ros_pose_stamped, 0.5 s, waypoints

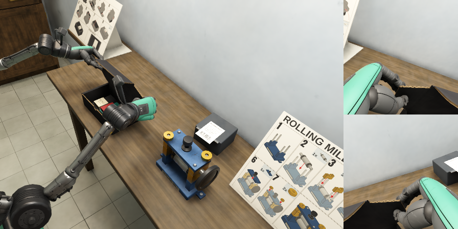R 720 -185 953, 31 76 -58, 92 -38 -1, 0, tips 15 39 123, 23 52 124, 6 57 125, -9 40 61, -21 40 55. L 707 92 954, 37 -72 -58, -89 -46 0, 0, tips 15 -39 124, 23 -51 125, 7 -56 125, -10 -41 60, -21 -40 54. Base. Camera 334 -767 1559, 49 53 -69, 78 -63 7
right_pose: {position: {x: 0.7201, y: -0.1853, z: 0.9526}, orientation: {x: -0.739, y: -0.492, z: -0.380, w: 0.259}}
right_gripper: {position: 0.0002}
right_thumb: {thumb_x: 0.0149, thumb_y: 0.0389, thumb_z: 0.1233}
right_index: {index_x: 0.0229, index_y: 0.0518, index_z: 0.1245}
right_middle: {middle_x: 0.0059, middle_y: 0.0565, middle_z: 0.1249}
right_ring: {ring_x: -0.0094, ring_y: 0.0400, ring_z: 0.0606}
right_little: {little_x: -0.0205, little_y: 0.0399, little_z: 0.0546}
left_pose: {position: {x: 0.7072, y: 0.0920, z: 0.9540}, orientation: {x: 0.760, y: -0.464, z: 0.388, w: 0.240}}
left_gripper: {position: 0.0000}
left_thumb: {thumb_x: 0.0149, thumb_y: -0.0387, thumb_z: 0.1238}
left_index: {index_x: 0.0229, index_y: -0.0510, index_z: 0.1247}
left_middle: {middle_x: 0.0067, middle_y: -0.0557, middle_z: 0.1248}
left_ring: {ring_x: -0.0099, ring_y: -0.0405, ring_z: 0.0598}
left_little: {little_x: -0.0212, little_y: -0.0398, little_z: 0.0541}
base: {forward: 0.0000, left: 0.0000, turn_left: 0.000}

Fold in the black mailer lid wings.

right_pose: {position: {x: 0.7075, y: -0.1818, z: 0.9506}, orientation: {x: -0.793, y: -0.402, z: -0.406, w: 0.212}}
right_gripper: {position: 0.0000}
right_thumb: {thumb_x: 0.0162, thumb_y: 0.0468, thumb_z: 0.1206}
right_index: {index_x: 0.0231, index_y: 0.0500, index_z: 0.1234}
right_middle: {middle_x: 0.0057, middle_y: 0.0518, middle_z: 0.1228}
right_ring: {ring_x: -0.0104, ring_y: 0.0409, ring_z: 0.0572}
right_little: {little_x: -0.0208, little_y: 0.0404, little_z: 0.0522}
left_pose: {position: {x: 0.6945, y: 0.0878, z: 0.9522}, orientation: {x: 0.810, y: -0.369, z: 0.414, w: 0.191}}
left_thumb: {thumb_x: 0.0170, thumb_y: -0.0477, thumb_z: 0.1208}
left_index: {index_x: 0.0218, index_y: -0.0464, index_z: 0.1228}
left_middle: {middle_x: 0.0062, middle_y: -0.0505, middle_z: 0.1225}
left_ring: {ring_x: -0.0098, ring_y: -0.0419, ring_z: 0.0565}
left_little: {little_x: -0.0213, little_y: -0.0412, little_z: 0.0515}
base: {forward: -0.0002, left: -0.0002, turn_left: 0.000}
